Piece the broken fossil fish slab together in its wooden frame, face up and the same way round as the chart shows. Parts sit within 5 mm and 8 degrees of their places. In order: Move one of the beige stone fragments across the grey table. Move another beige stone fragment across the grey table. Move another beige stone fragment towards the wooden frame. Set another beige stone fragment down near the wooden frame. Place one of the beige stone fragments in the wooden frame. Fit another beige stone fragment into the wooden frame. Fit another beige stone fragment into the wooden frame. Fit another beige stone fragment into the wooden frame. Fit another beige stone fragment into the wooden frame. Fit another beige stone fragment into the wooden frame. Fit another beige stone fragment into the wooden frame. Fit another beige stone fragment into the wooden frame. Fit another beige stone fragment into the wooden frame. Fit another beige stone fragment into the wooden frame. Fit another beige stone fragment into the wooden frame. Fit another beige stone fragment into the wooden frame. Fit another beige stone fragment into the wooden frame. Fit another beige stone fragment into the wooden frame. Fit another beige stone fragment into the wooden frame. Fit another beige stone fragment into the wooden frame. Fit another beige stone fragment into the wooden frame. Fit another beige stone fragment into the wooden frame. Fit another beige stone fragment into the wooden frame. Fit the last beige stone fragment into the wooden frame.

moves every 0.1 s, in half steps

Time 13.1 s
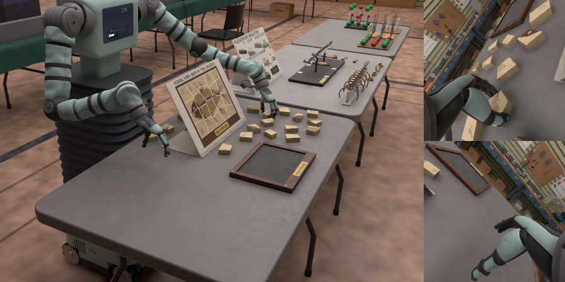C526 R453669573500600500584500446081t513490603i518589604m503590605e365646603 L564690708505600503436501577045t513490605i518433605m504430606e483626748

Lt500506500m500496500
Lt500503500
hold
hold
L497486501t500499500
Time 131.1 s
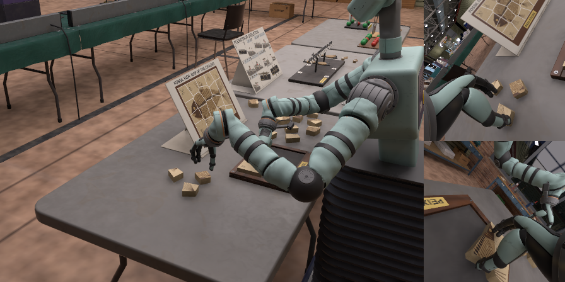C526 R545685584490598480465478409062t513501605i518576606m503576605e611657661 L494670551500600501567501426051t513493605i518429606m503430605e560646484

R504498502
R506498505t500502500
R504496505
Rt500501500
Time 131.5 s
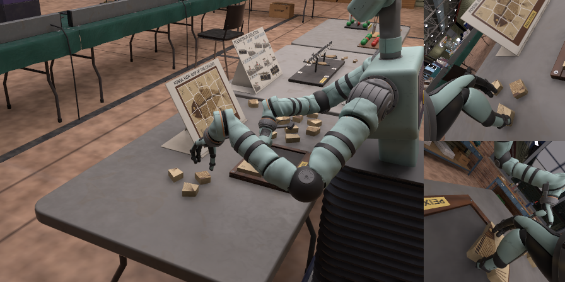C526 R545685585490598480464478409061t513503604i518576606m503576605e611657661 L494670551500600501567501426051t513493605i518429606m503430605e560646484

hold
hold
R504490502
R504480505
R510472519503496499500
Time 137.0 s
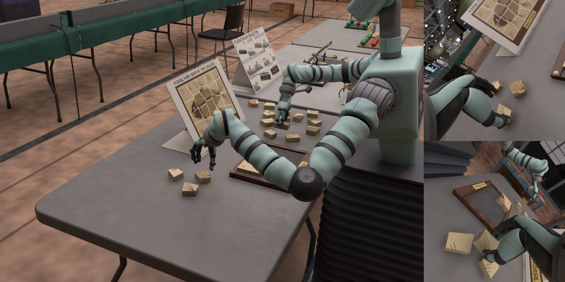C526 R571677649500600501447501415027t513520604i518559605m503560605e646639702 L494670551500600500567501426051t513493605i518429606m503430605e560646484

R462498438499554502500
R462496439499556502500e458532469
R462496439499556502500
R462496438501556503500
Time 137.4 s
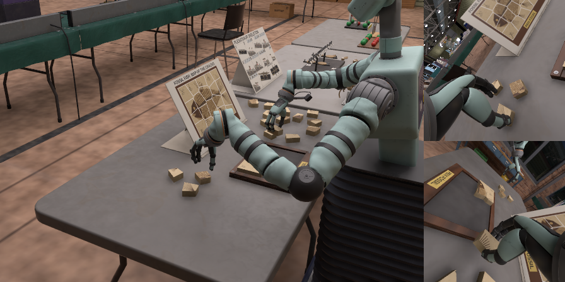C526 R562677636501600500417500444027t513520604i518559605m503560605e636645696 L494670551500600500567501426051t513493605i518429606m503430605e560646484

R462498438501556503500
R462496438499556502500
R462496438500556500500
R462496439502556501500
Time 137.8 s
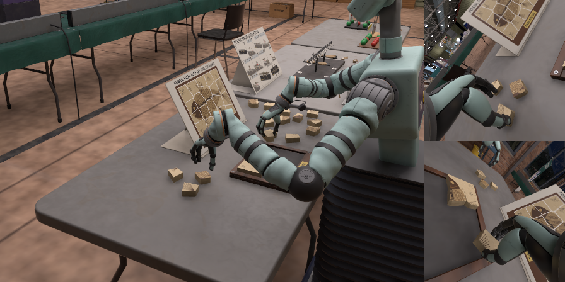C526 R553677622501600499401501484027t513520604i518559605m503560605e622650683 L494670551500600500567501426051t513493605i518429606m503430605e560646484

R464498439502554501500e438528407
R464502439502554501500
R465504441501556503500
R469506448501556503500
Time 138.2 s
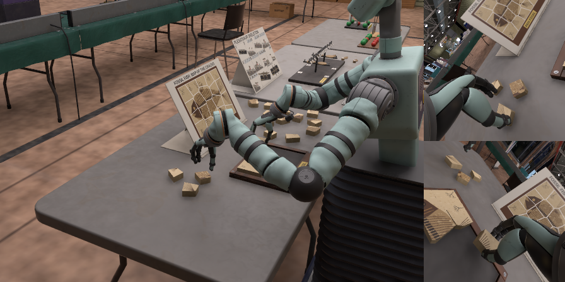C526 R545678609501600499403501525027t513520604i518559605m503560605e610656661 L494670551500600500567501426051t513493605i518429606m503430605e560646484

R479508462502546501500
R490506479502534501500t500516496
R497502489502522501500
hold
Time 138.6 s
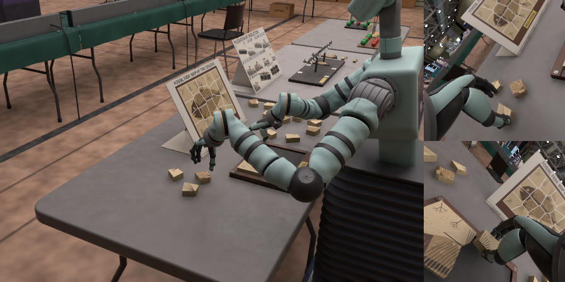C526 R541679603500600500414501551027t512520604i518559605m503560605e607659646 L494670551500600501567501426051t513493605i518429606m503430605e560646484

hold
hold
R504500502504504500500
R502506501505508498500
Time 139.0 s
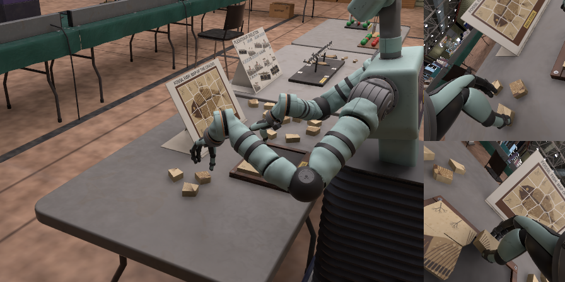C526 R541680603500600501415500552027t512520604i518559605m503560605e607659645 L494670551500600501567501426051t513493605i518429606m503430605e560646484

R502512501504506497500e494496495
R502514501
R502512501
R503508499
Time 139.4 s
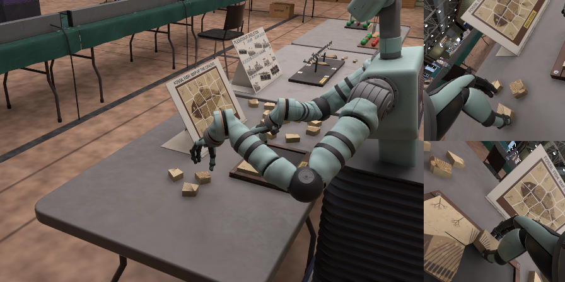C526 R541683603502600503416500555027t512520604i518559605m503560605e607659645 L494670551500600501567501426051t513493605i518429606m503430605e560646484

R505504496
hold
R503504499
R502510501
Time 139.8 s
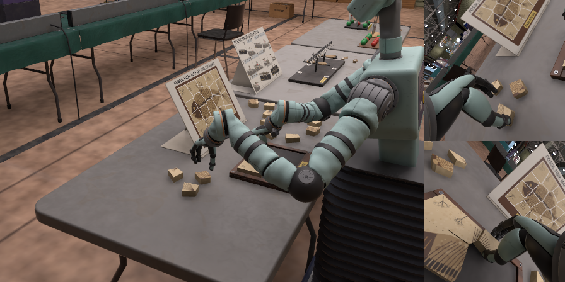C526 R541685603502600503416500554027t512520604i518559605m503560605e607659645 L494670551500600501567501426051t513493605i518429606m503430605e560646484

R502508501
R501506503t501513497i500493499m500495499
Rt500504500i500498500m500498500
Rt500499500i500501500m500501500
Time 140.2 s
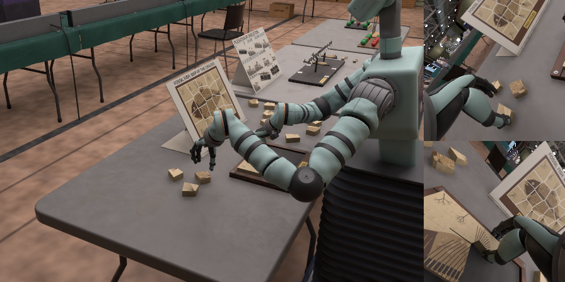C526 R541687603502600503416500554028t512519604i518559605m503561605e607659645 L494670551500600501567501426051t513493605i518429606m503430605e560646484

Rt500499500i500501500m500501500
Rt500499500i500502500m500502500
R502498501t500498500i500503500m500503500
Rt501495500i500505500m500505500
Rt501494500
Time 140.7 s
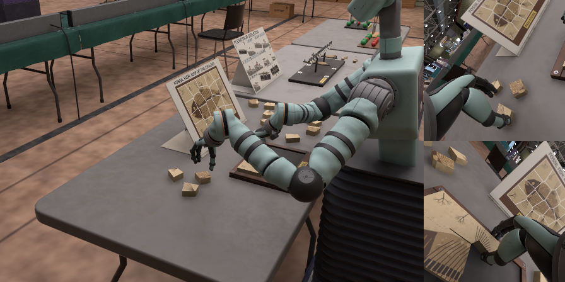C526 R541687603502600503416500554037t512515604i518564605m503565605e607659645 L494670551500600501567501426051t513493605i518429606m503430605e560646484

Rt501496500i500503500
hold
Ri500501500
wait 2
R504488502
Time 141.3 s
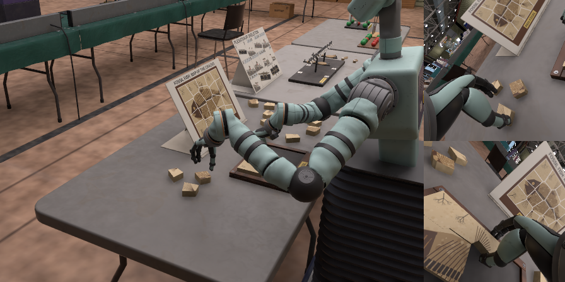C526 R541687603502600503416500554042t513512604i518566605m503567605e607659645 L494670551500600501567501426051t513493605i518429606m503430605e560646484

R503478506
R503468520500504500500
R506462541500508500500t500498500i500503500m500503500e504500518
R507462569499510502500t500492500i500509500m500508500
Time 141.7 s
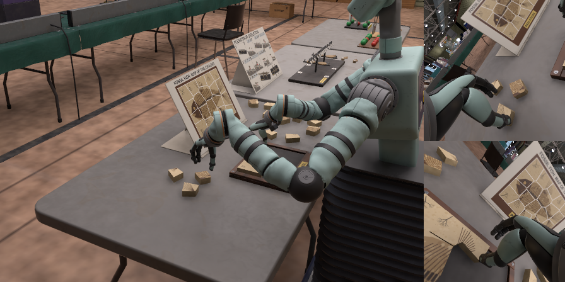C526 R541680610502600502418500558044t513511604i518568605m503568605e608659647 L494670551500600501567501426051t513493605i518429606m503430605e560646484

R508466592499512502500t500487500i500514500m500513500
R510478602499514502500t500488500m500511500e521502558
R511488605500514500500e521490572
R510494607500512500500e526486572
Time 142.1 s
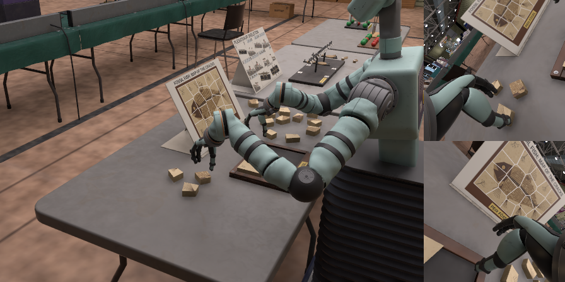C526 R543677632501600501424500565069t513498605i518580605m503580605e613660660 L494670551500600501567501426051t513493605i518429606m503430605e560646484

R509496604499512502500e530488568
R511498605499514502500e530488563
R511498605500514500500e530484559
R510496607500514500500e530480554
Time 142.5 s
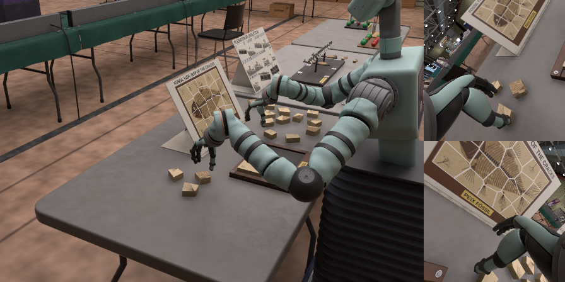C526 R544677655500600500431500573070t513498604i518580605m503581605e620657674 L494670551500600501567501426051t513493605i518429606m503430605e560646484

R510496607500514500500e531478552
R509498604500514500500
R509496604502514501500
R510496607502514501500
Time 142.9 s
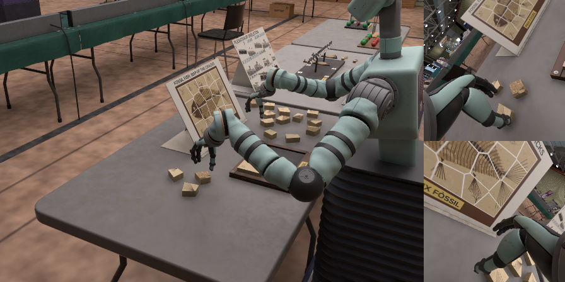C526 R546677679500600500439500580070t513498604i518580605m503581605e627653685 L494670551500600501567501426051t513493605i518429606m503430605e560646484

R511498605500512500500
R511498605500512500500
R511496605502514501500
R509494604502514501500e513470527
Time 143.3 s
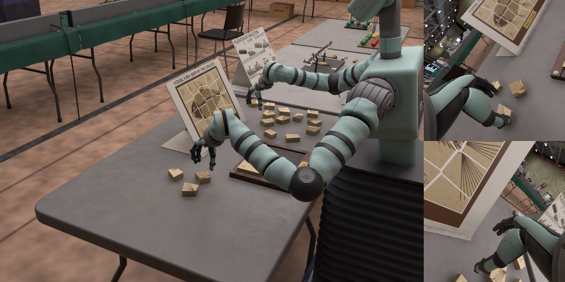C526 R547677699501600500447501585070t513498604i518580605m503581605e633648692 L494670551500600501567501426051t513493605i518429606m503430605e560646484

R509496604502514501500e509468525
R511498605502514501500
R511500605502512501500
R509504604501512503500
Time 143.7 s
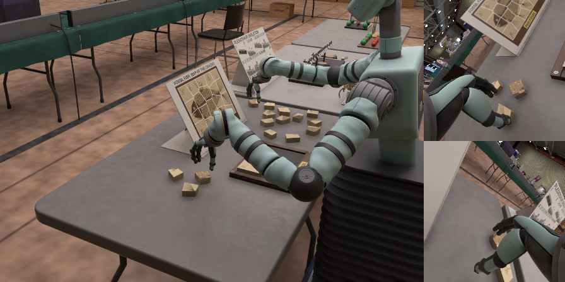C526 R549677726501600500456500590070t513498604i518580605m503581605e634641697 L494670551500600501567501426051t513493605i518429606m503430605e560646484

R509512599501514503500
R508518585502514501500
R508522567502512501500
R505516539502510501500
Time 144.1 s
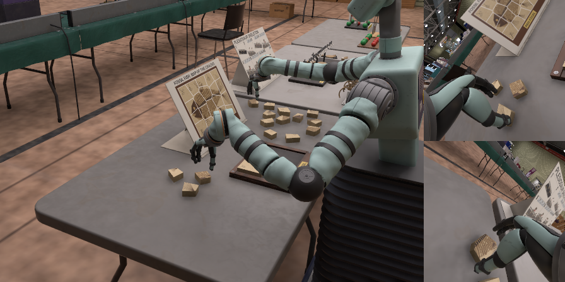C526 R550681742500600499465501594070t513498604i518580605m503581605e630638697 L494670551500600500567501426051t513493605i518429606m503430605e560646484

R503510515
R501504503502502501500
hold
hold
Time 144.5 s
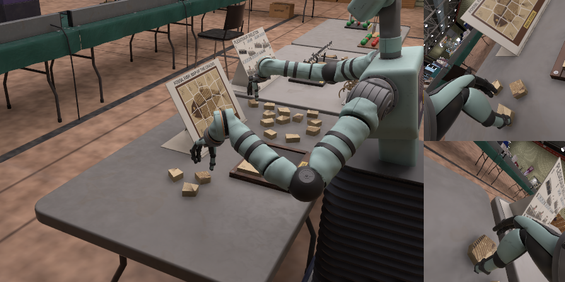C526 R550683745500600500467500594070t513498604i518580605m503581605e629638696 L494670551500600501567501426051t513493605i518429606m503430605e560646483

hold
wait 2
R502496496
hold
hold
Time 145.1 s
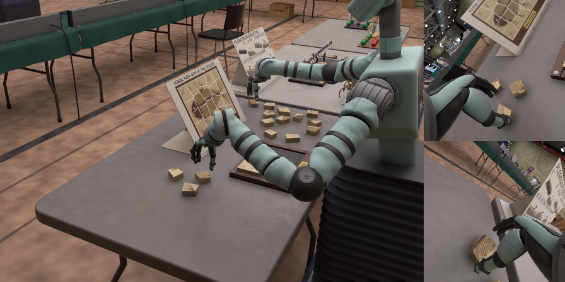C526 R550683744500600500467500594070t513498604i518580605m503581605e629638696 L494670551500600501567501426051t513493605i518429606m503430605e560646483

R504496497
hold
hold
R502510501
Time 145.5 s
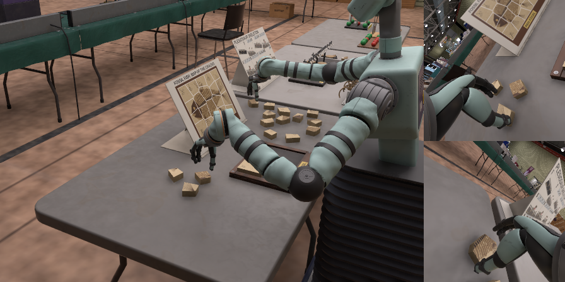C526 R550683744500600500467500594070t513498604i518580605m503581605e629638696 L494670551500600501567501426051t513493605i518429606m503430605e560646483

R502524501
R503528499
R504524500500502500500t500503500i500496500m500497500
R504514500t500509500i500491500m500492500
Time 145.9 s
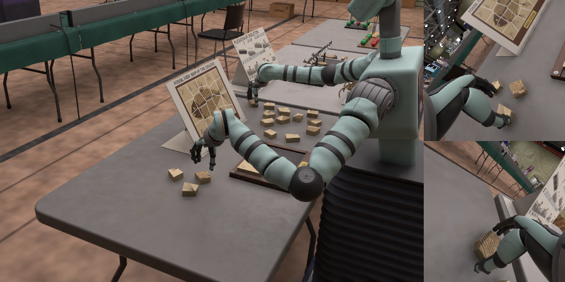C526 R551690745500600500468500595067t513499605i518578605m503579605e628639695 L494670551500600501567501426051t513493605i518429606m503430605e560646484

R503504499500500500500t500512500i500487500m500488500
Rt500511500i500494500m500489500
Rt500504500i500495500m500502500
Rt500504500m500500499
Rt500511500i499493500m500497499
Rt501518498i499489499m500493499
Rt501518498i499489499
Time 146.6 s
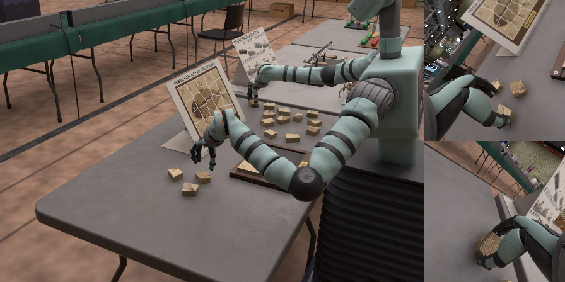C526 R551690744500600500468500595050t513508605i518569605m503572605e628640695 L494670551500600501567501426051t513493605i518429606m503430605e560646483

Rt501519498i500488499m501493500
R503488499i500487499
R502476496500498500500m500493499
R501462485500490500500
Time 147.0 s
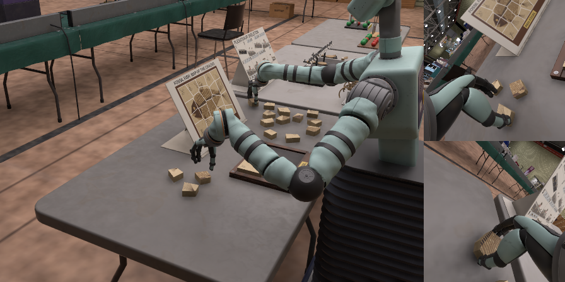C526 R550687744500600500466500594050t513508605i518569606m503572605e629639695 L494670551500600500567501426051t513493605i518429606m503430605e560646483

R503454468500482500500
R504454439500468500500e540498518
R503456411500456500500
R503466398498450499500
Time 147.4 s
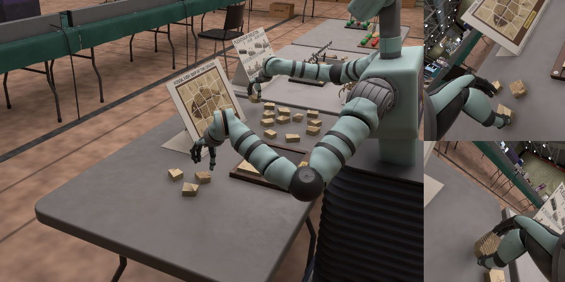C526 R551678729500600501442499582050t513508605i518569606m503572605e638639699 L495670551500600501567501426051t513493605i518429606m503430605e560646483

R503478391498448499500
R502490388498450499500
R503496389498450499500
R503496391497448501500
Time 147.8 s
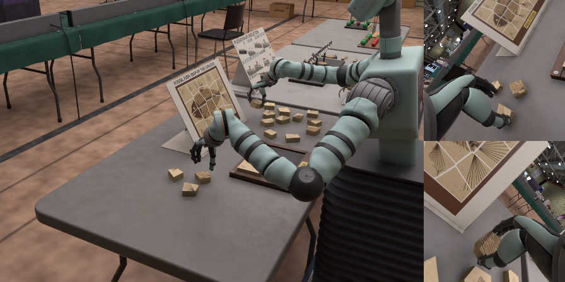C526 R551677705500600501416499554050t513508605i518569606m503572605e644642700 L494670551500600501567501426051t513493605i518429606m503430605e560646484

R501496390497448501500
R502498388498448499500
R503498389498448499500
R503496389498450499500
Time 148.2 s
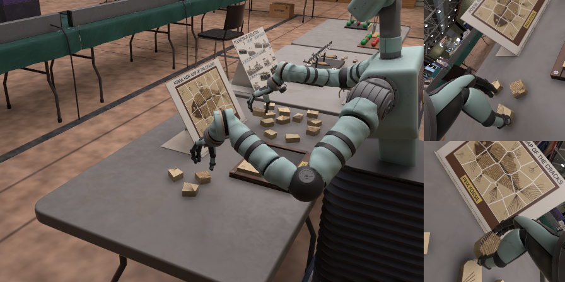C526 R551677681500600501402500518050t513508605i518569606m503572605e645644699 L494670551500600500567501426051t513493605i518429606m503430605e560646484

R502498388498450499500
R502498388498448499500
R501496390498448499500
R502494388498448499500
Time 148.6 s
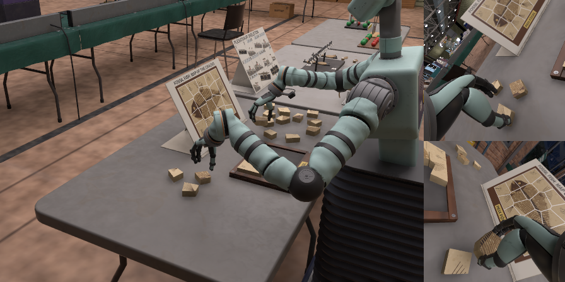C526 R551677657500600501402501480050t513508605i518569606m503572605e639646696 L494670551500600500567501426051t513493605i518429606m503430605e560646484

R502496388497448501500
R503496389497448501500
R503496389498450499500
R502496388498450499500
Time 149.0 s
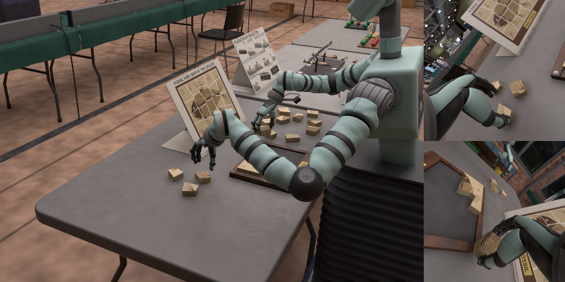C526 R551677632500600501417501444050t513508605i518569606m503572605e629648690 L494670551500600500567501426051t513493605i518429606m503430605e560646484

R502496388498448499500
R503498389498448499500
R503500394499450502500e442508443
R503504403499450502500e448508439
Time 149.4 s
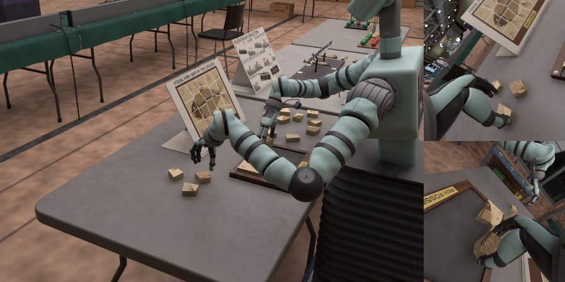C526 R551678608500600501445501417050t513508605i518569606m503572605e616648679 L494670551500600500567501426051t513493605i518429606m503430605e560646484

R503508416498452499500
R504506445498462499500
R503502472499476502500
R503498490499488502500
